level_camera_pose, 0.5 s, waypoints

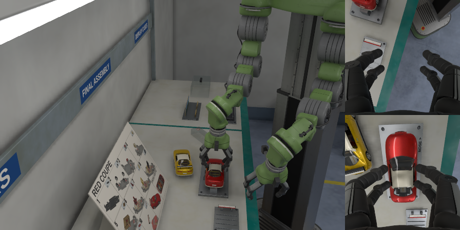R 168 793 1198, 2 99 15, 99 0 -15, 51, tips 18 -34 146, 18 33 147, -18 32 146, -18 -33 146. L 299 753 973, -5 92 39, 99 0 13, 75, tips 18 46 147, 18 -46 147, -18 -46 147, -18 46 147. Base. Camera 875, 0 44 90, 100 0 0
R542698550502599515599500485051t500500500i500500500m500500500r500500500 L575688493495592539599500513075t500500500i500500500m500500500r500500500 B500500500

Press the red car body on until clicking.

R542697549503598520599500485000t500522496i500475494m500476493r500524494 L575688493495592538599500513076
